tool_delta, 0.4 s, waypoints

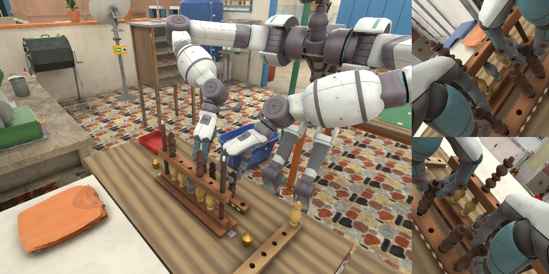R -9 508 755, -10 99 -6, -37 -9 -92, 11, tips 21 42 153, 34 73 155, 9 72 154. L 93 503 640, -6 99 -13, 96 9 27, 11, tips 22 -41 153, 34 -72 154, 9 -72 155. Base. Camera 623, 0 49 87, 100 0 0

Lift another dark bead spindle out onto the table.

R502499510501501500489t501508498i499494498m500497498 L501502514500500500489t500488496i499505498m500507497 B500500500
